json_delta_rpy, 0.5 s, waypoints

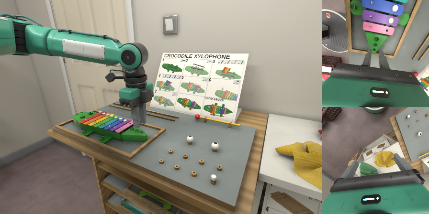R 577 -154 281, 0 0 -100, 10 100 0, 110. L 477 337 85, 1 0 -100, 95 30 1, 23. Base. Camera 197 -109 336, 60 72 -36, 76 -65 -4

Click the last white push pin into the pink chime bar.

{"right": {"position": {"x": -0.3, "y": -0.6, "z": 0.0}}, "left": {"position": {"x": 10.6, "y": -200.3, "z": -0.4}, "rotation": {"roll": -0.2, "pitch": 0.0, "yaw": 0.0}}}
